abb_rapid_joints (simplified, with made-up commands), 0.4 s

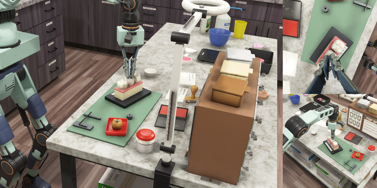R joints 15 50 30 64 -25 71 -111, 661 8 122, 2 0 -100, -82 -58 -2, 7. Torso joints 395. Base. Camera 1164 -1109 701, -33 81 -48, 92 40 5
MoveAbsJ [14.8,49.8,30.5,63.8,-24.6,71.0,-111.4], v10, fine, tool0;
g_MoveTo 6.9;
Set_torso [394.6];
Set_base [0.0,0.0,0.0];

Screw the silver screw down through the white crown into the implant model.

MoveAbsJ [9.7,48.0,20.1,63.8,-15.9,69.7,-65.1], v150, fine, tool0;
g_MoveTo 0.1;
Set_base [-0.2,0.1,0.0];
